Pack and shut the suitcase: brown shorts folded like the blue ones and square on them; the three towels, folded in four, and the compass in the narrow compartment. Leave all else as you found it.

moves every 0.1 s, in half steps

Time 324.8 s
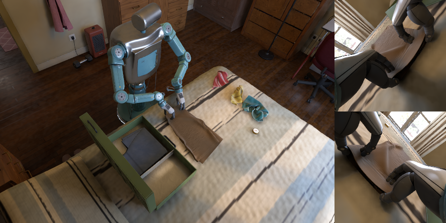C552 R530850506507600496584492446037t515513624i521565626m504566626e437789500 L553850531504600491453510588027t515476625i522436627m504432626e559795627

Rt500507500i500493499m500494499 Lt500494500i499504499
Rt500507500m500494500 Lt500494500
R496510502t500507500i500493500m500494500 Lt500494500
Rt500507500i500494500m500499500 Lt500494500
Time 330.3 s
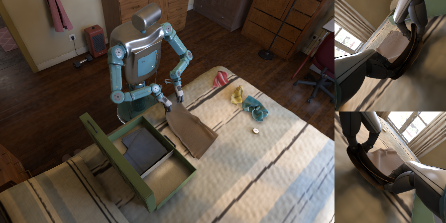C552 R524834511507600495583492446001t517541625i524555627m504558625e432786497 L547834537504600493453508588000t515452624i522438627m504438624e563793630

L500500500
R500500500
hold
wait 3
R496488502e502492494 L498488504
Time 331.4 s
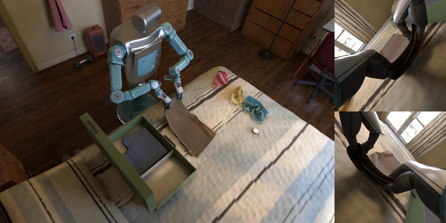C552 R522825513508600494583490445001t517541625i524555626m504558625e432784495 L545825539505600492453510588000t515452624i522438627m504438624e564791630

R487446511498500498500 L487446511496500498500
R489446511498500498500 L488446509
R487448511498500498500 L488446509498500500500
R487446511498500498500 L485446511498500500500
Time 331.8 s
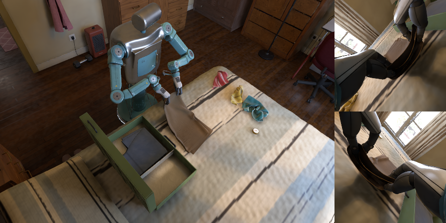C552 R519814515510599493583488445001t517541625i524555626m504558625e433782493 L543813541506599489453512588000t515452624i522438627m504438624e566789628

R489446511498500498500 L487446511496500498500
R494446508498500496500e513482487 L492446506e513484483
R496444504498500496500 L496446502496500498500
R498444500498500496500 L498444500496500498500
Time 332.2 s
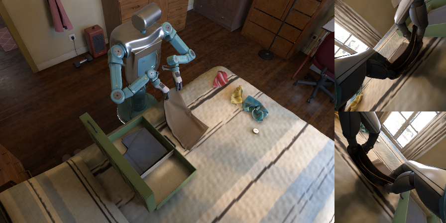C552 R518802516513599491582484445001t516541625i524555626m504558625e435778491 L541802542507599486453516587000t515452624i522438627m504438624e568786625

R500444500496500496500 L498444502496502498500
R500444502 L498444500496502496500
R500442502496498498500 L500444500496500496500
R498444500496500496500 L500444500496500498500
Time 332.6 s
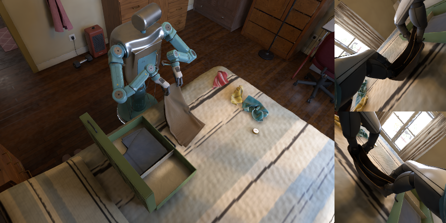C552 R518791517515598489582482446000t516541625i524555626m504558625e439774489 L541791542509598483454519587000t515452624i522439627m504438624e569783620

R498444500496500496500 L500444500496500498500
R500444500498500496500e521472489 L500444502496500498500e509474472
R500446500498500496500e521470489 L498446502496500498500e509472472
R498454500498500496500 L498454500496500498500
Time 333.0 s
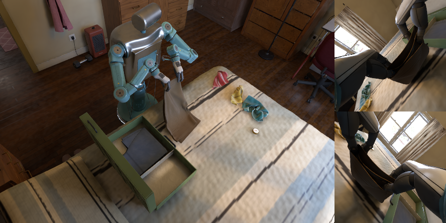C552 R518778516519597487581477447000t516541625i524555626m504558625e443769487 L541778542511597480455523586000t515452624i522439627m504438624e571778614

R498466500498500498500 L500466500
R500480500 L500482500
hold
L500500500
hold
L500500500498500500500
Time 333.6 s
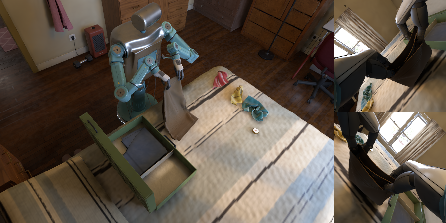C552 R518775516519597487581477447000t516541625i524555626m504558625e445767487 L541775542511597479455523586000t515452624i522439627m504439624e571776611

hold
hold
hold
hold
R508500492 L508500492502498500500
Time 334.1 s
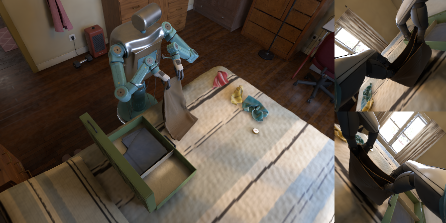C552 R518775516519597487581477447000t516541625i524555626m504558625e445767487 L541775542511597479455524586000t515452624i522439627m504439624e571776612

R519500483 L519500483
R529500471502498502500 L529500473
R538502468 L538502468502500502500
R540502466502498502500 L540502466504498502500
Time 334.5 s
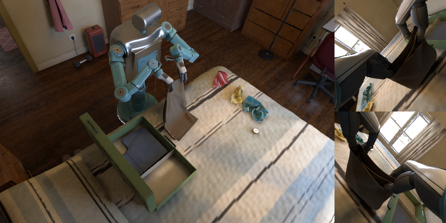C552 R524775511518598488582478447000t516541625i524555626m504558625e445766487 L547775537511597480454522586000t515452624i522439627m504439624e572775612

R540502466502498502500 L540502466504498502500
R540500464502498504500 L538502464502498502500
R540502466 L538502466502498502500
R533502472502500502500 L531502472
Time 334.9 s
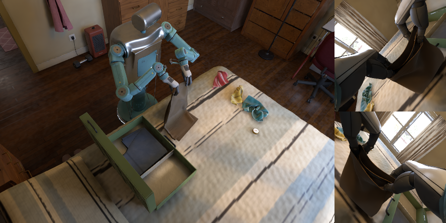C552 R532776504515598489583481448000t516541625i524555626m504557625e448765487 L555776530509598484452519586000t515452624i522439627m504439624e572773610

R525500479 L523502479502500500500
R513498489 L513500489
hold
R500500500
R500500500
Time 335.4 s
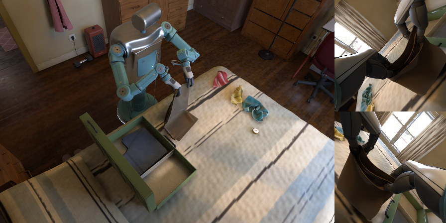C552 R535776501515598490583482447000t516541625i524555626m504557625e449765487 L558776527509598484452518586000t515452624i522439627m504439624e572772609

hold
hold
hold
R500502500 L500502500
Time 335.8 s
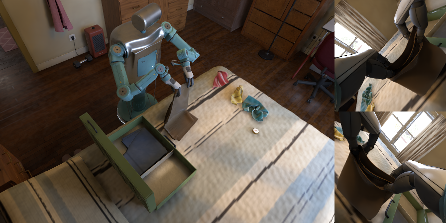C552 R535776501515598490583482447000t516541625i524555626m504557625e449765487 L558776527509598484452518586000t515452624i522439627m504439624e572772609

R500512500502498500500e504520502 L502512500e498518496
R500528498e510548504 L502528500e495544490
R502544498e516570507 L502544498500500502500e491564484
R502554498500500502500e518578509 L500552498e491572486
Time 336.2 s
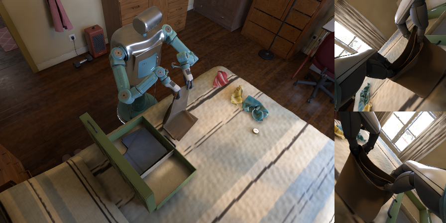C552 R536784501515598491584483448000t516541625i524555626m504557625e451774488 L558784527508598485452517586000t515452624i522439627m504439624e571780608

R500554500e516576507 L500554500e493570488
R500550502e514570505 L500550500e495566486
R500542500e516564501 L500542500e497560482
R500542500e516562501 L500542500502500500500e497558482
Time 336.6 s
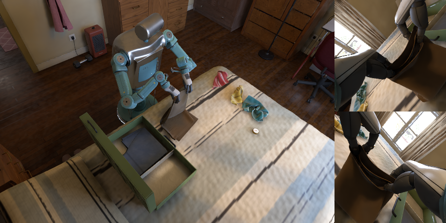C552 R536793501514599491584483448000t516541625i524555626m504557625e454789489 L558793527508598484452518586000t515452624i522439627m504439624e570795606

R500540500e516560501 L500540500e497556482
R500538500e518558501 L500538500e497556482
R500538500e520562503 L500538500500500498500e497558482
R500532502e524560503 L498532500e495556478
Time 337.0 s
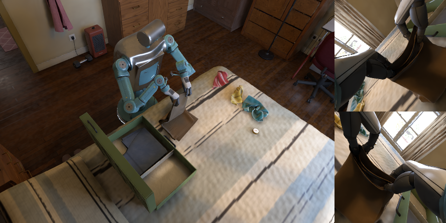C552 R536803501514599491584483448000t516541625i524555626m504557625e457802489 L558803527509598485452517586000t515452624i522439627m504439624e569807602

R498520502498500498500e528552503 L498520502e493548474
R498504502e520530507 L498504502e493526482
Le494508494
hold
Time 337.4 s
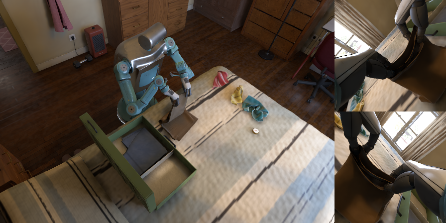C552 R535803501516598490583482448000t516541625i524555626m504557625e461809490 L558803527509598485452518586000t515452624i522439627m504439624e568813598

L500504500500500500500
hold
hold
hold
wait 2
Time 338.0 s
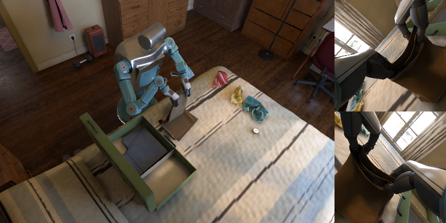C552 R535804501515598490584482448000t516541625i524555626m504557625e461809490 L558804527509598485452518586000t515452624i522439627m504439624e568813598

R508506492502500502500 L508506492e514492505
R519512483502500504500 L517512483502500502500e524484509
R529518473504500506500 L529518475506498502500e518486507
R534520470504500506500 L534520470506500504500e508490500
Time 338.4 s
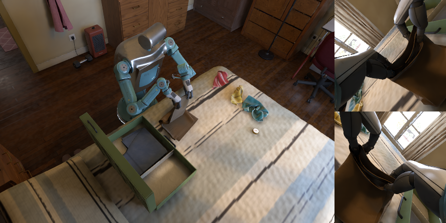C552 R540807497512599492584486448000t516541625i524555626m504557625e462809490 L562807523508599487451515586000t515452624i522439627m504439624e571811599

R536522468504498506500 L538524468506500504500
R540524466504498506500 L540524468506500504500
R540524466504500504500 L538524466506498502500
R538524468504500504500 L538522466504498502500
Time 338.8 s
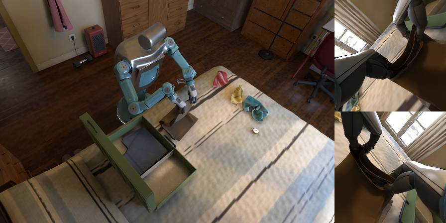C552 R548812490507600496585492448000t516541625i524555626m504557625e465807491 L570812516505600492450509586000t515452624i522439627m504439624e572809598

R538524468504500506500 L538524466504500504500
R538524466504498506500 L538524468506500504500
R534530470504498506500 L534530470506500502500e508482492
R531534472502500504500 L531534472506500502500e514480497
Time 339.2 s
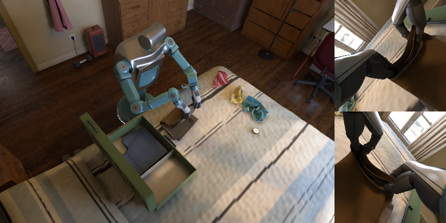C552 R555818484502600499586498449000t516541625i524555626m504557625e469805491 L578818509502600497450504587000t515452624i522439627m504439624e572807595

R529538473502500504500 L531538476506500504500e510486495
R529540473504500506500 L531538474504500504500e500492490
R529538473504500506500 L529540473504500502500
R531536476502500504500 L529538473506500502500
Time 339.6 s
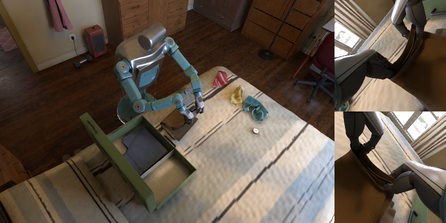C552 R561825479498600501586502448000t516541625i524555626m504557625e473803493 L583825505499600501450499587000t515452624i522439627m504439624e573804593

R531538476502500504500 L529538473506500502500
R529538473504500506500 L529536475504500502500
R525530477 L525532479504500502500
R519522485502500502500 L519522483
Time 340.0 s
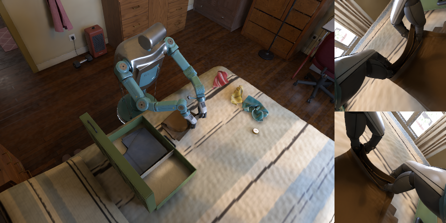C552 R567833473494600504585507449000t516541625i524555626m504557625e479800495 L590833499497600505450494587000t515452624i522439627m504439624e571801588

R508512492 L508512490502500500500
L502504498
R500500500
hold
hold
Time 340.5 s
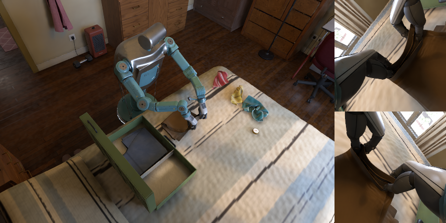C552 R568834473494600504585508449000t516541625i524555626m504557625e480800496 L590834498497600506450493587000t515452624i522439627m504439624e570801587

R504506496 L506506496
R510512491 L512512491
R517518485500500502500 L517516485500498502500
R519520483 L521520481
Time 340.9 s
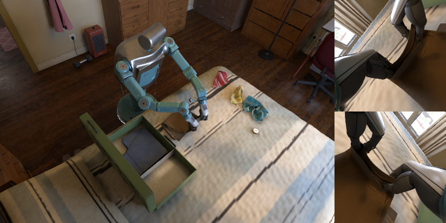C552 R570837470493600504585508449000t516541625i524555626m504557625e482798497 L593837496496600506450493586000t515452624i522439627m504439624e569799585

R521522483 L521524481502500500500
R521526483500500500500 L521526481502500500500
R519528483502500502500 L519526481502500500500
R517528485 L517528483502500502500
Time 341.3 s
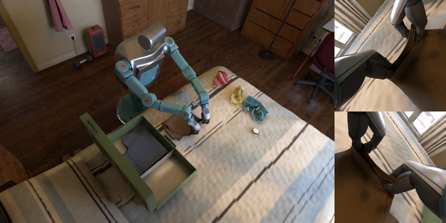C552 R574843467491599505585510449000t516541625i524555626m504557625e488794500 L597842492495600508450491586000t515452624i522439627m504439624e566795579

R515524487 L515524487
R510518491 L510518491
R504510494 L506510494
hold
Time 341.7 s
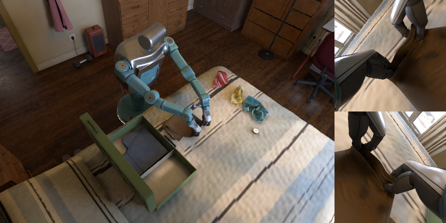C552 R576846465492600505585510449000t516541625i524555626m504557625e493789503 L599846490494600508450490586000t515452624i522439627m504439624e564791575

hold
hold
R500500500
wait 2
R500500500500500502500t501517493i496487495m500497498 Lt502487495i498514495m500501500
Rt500501498i498501499m500506500 Lt501505500i499502498m500494501
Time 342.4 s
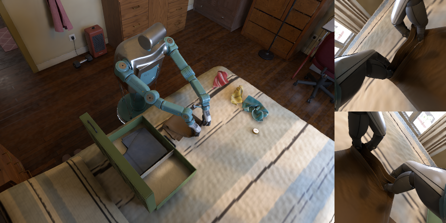C552 R576846465491599505585510449001t516541625i523555626m504557625e493789503 L599846490495600508450490586000t515452624i522439627m504439624e564791575

Rt499482500i499516500m500513500 Lt501523502i499488499m500486502
Rt500477500i499520499m500518500 Lt501527501i500484499m500485501
Rt500474500i499518499m500515501 Lt501526500i500483500
Rt500480499i499511499m500509500 Lt500524497i500492500m500495500
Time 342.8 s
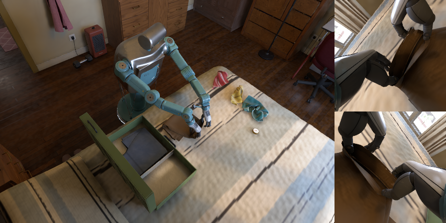C552 R576846465491599505585511449038t516520625i521573626m504574625e494788504 L599846490495600508450490586036t516476625i521425626m504424625e564791575

Rt499487498 Lt499519497
Rt499492499i500502500 Lt498514497
Rt499497499
Rt499500500 Lt498503500
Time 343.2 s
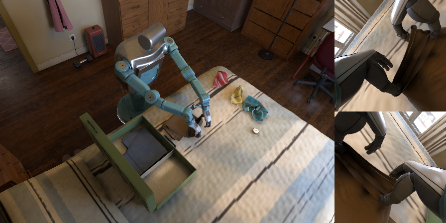C552 R576846465491599505585511449055t516507623i521578625m504578625e494788504 L599846490495600508450490586056t516493622i521422626m504422625e564791575

Rt499503500 Lt498499501
Rt498504501 Lt498497501
Rt498505501 Lt498495501
Rt498505501 Lt498495500
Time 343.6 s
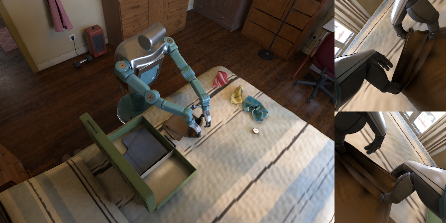C552 R576846465491599505585511449052t515510624i521578625m504578625e494788504 L599846490495600508450490586053t516491623i521422626m504422625e563791575

Rt499505501 Lt498496500
Lt498496500
Rt499503500 Lt498497501
hold
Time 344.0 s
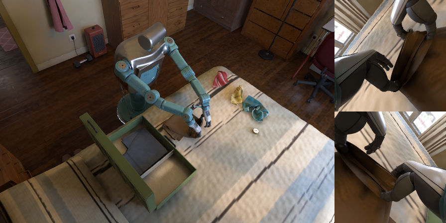C552 R576846465491599505585511449047t515516625i521578625m504578625e494788504 L599846490495600508450490586047t514484623i521422626m504422625e564791575

Lt499499501
Rt500501500
hold
hold
Rt500499500 Lt500501500
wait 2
Lt500501500
hold
Rt500499500 Lt500502500
hold
R502490498500500498500e493496488 L502490500e510494504
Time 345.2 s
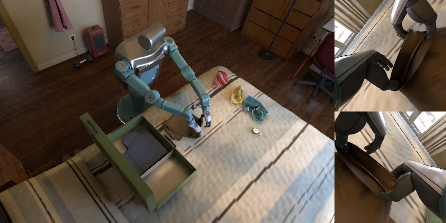C552 R576846465491599505585511449047t515516624i521578625m504578625e494788504 L599846490495600508450490586047t515484624i521422626m504422625e564791575

R502470496498500496500e481498475 L506470500498500498500e521490513
R498446494496500494500e472500467 L508444500494500496500e529490521
R498426494496500490500e468500464 L510424502492502496500
R482426499496500492500 L501426514494502496500
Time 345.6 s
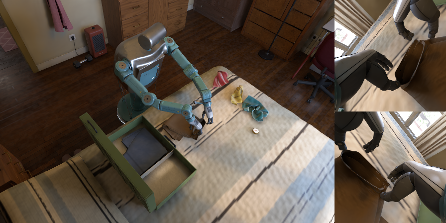C552 R576833464497600502586504448047t515516624i521578625m504578625e488788497 L601833491498600504450495587047t515485624i521422626m504422625e569789578

R451442512498502496500 L484444535496500498500t500499500
R427458520 L469460551
R419462524500502498500 L465462558498500500500
R419462524 L463460560
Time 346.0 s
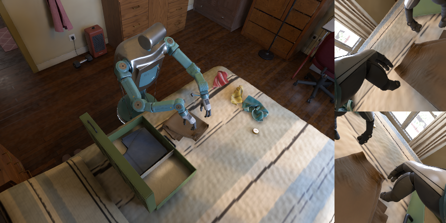C552 R561824468499600501585501447047t515516624i521578625m504578625e473795488 L595824501499600502450498587047t515484624i521422626m504422625e576794590

R419462524500502500500 L463460560
R419460524e435506471 L465462558500500500500
R417460522e435500473 L465462558
R417462522500502500500 L465462558
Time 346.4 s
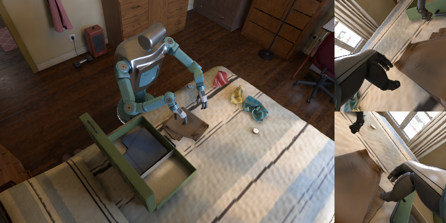C552 R544815473500600500584500446047t515516624i521578625m504578625e459797482 L587815514500600501450500587047t515484624i521422626m504422625e581798599

R419462524 L463460558500500502500
R427464522 L467464554
R441470517 L474470543500500500500
R459480510 L483480527
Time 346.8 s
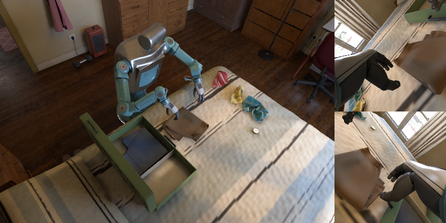C552 R531809477500600499584499446047t515516624i521578625m504578625e448797479 L581809523500600500450500587047t515484624i521422626m504422625e583798605

R482490505 L491490512
hold
R502500500500500500500 L500500500
hold
hold
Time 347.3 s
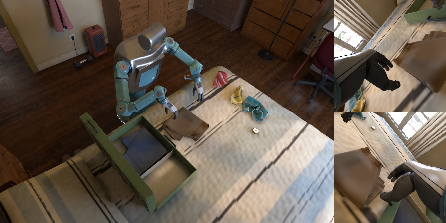C552 R528808478500600500584500446047t515516624i521578625m504578625e446797478 L580808525500600500450500587047t515484624i521422626m504422625e584798606

R498514504498502496500 L488514499496496498500t500501500
R494530510496502492500 L476530501494492496500
R489546515493502490500 L462548502490490494500e487534515
R489556519491504488500 L454558502486488491500
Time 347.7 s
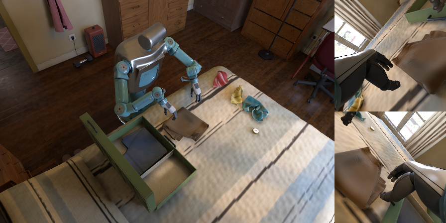C552 R527813480505600497583494445047t515516624i521578625m504578625e442801480 L576813525503600496446505584047t515485624i521422626m504422625e582802608

R489564523491504486500 L450564504487486489500
R489564523491504486500 L446564503487484489500
R489564521491502486500 L446564503487484489500
R489562521491502488500 L450562502486486491500
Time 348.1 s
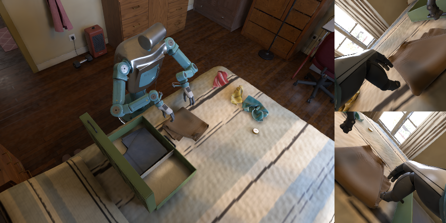C552 R526827484515598490580482443047t515516624i521578625m504578625e432810485 L565827525512598487438518576047t515485624i521422626m504422625e575813610

R489552517493502490500e463522522 L456550502488490491500
R493538514494502492500e471514517 L468538502490492494500
R496520508496502494500e484508509 L482520501
R498508504 L494508500
